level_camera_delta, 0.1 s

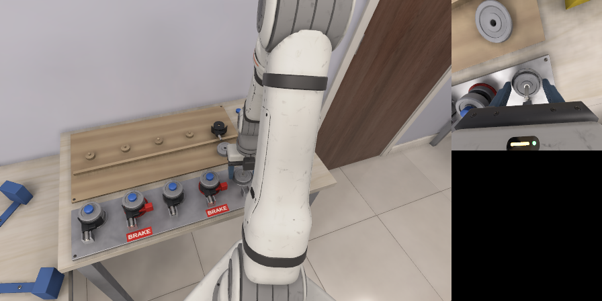R 99 684 489, 0 100 -1, 99 0 13, 66. Base. Camera 1594, 5 76 65, 100 -6 0

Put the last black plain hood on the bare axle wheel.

R500500500500500500500 B500500500
